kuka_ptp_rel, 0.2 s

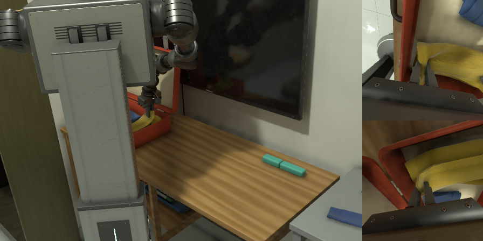R joints 52 10 -76 51 -51 -32 70, 602 -104 847, 24 10 -97, -65 76 -8, 10. L joints 62 2 -105 59 -60 -8 8, 481 38 847, -9 -10 -99, 66 -75 2, 12. Torso joints 940. Base. Camera -1286 -234 1727, 90 -1 -44, -4 -100 -7

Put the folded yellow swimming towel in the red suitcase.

R: PTP_REL {A1 -0.14, A2 -0.34, A3 -0.14, A4 -0.65, A5 0.45, A6 0.16, A7 -0.37}
R: GRIP(7.1)
L: PTP_REL {A1 -0.27, A2 -0.05, A3 -0.11, A4 -0.44, A5 0.29, A6 0.05, A7 -0.36}
L: GRIP(7.2)
